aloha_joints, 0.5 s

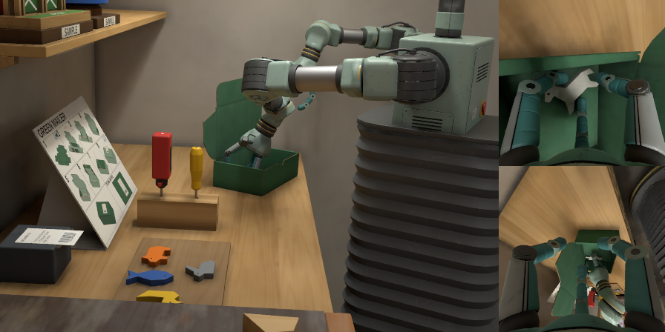R joints 98 57 -95 95 -103 83 49, 559 -284 1069, 22 31 -92, -82 58 0, 54, tips 0 -35 147, 30 17 147, -30 17 146. L joints 86 5 -112 85 -148 95 91, 573 30 891, 40 24 -89, 76 45 47, 49, tips 0 32 146, 28 -16 147, -28 -16 147. Torso joints 427. Base. Camera -312 1636 1438, 45 -85 -27, -88 -48 5
[1.494, 0.095, -1.962, 1.489, -2.576, 1.654, 1.595, 0.34, 0.000, 0.032, 0.146, 0.028, -0.016, 0.147, -0.028, -0.016, 0.147, 1.709, 0.990, -1.651, 1.665, -1.798, 1.442, 0.853, 0.38, 0.000, -0.035, 0.147, 0.030, 0.017, 0.147, -0.030, 0.017, 0.146, 0.427, 0.000, 0.000, 0.000]

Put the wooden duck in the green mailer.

[1.659, 0.146, -1.909, 1.622, -2.478, 1.778, 1.568, 0.35, 0.000, 0.032, 0.147, 0.028, -0.016, 0.147, -0.028, -0.017, 0.147, 1.709, 0.990, -1.651, 1.665, -1.798, 1.442, 0.854, 0.38, 0.000, -0.035, 0.146, 0.030, 0.017, 0.146, -0.030, 0.017, 0.146, 0.428, 0.000, 0.000, 0.000]
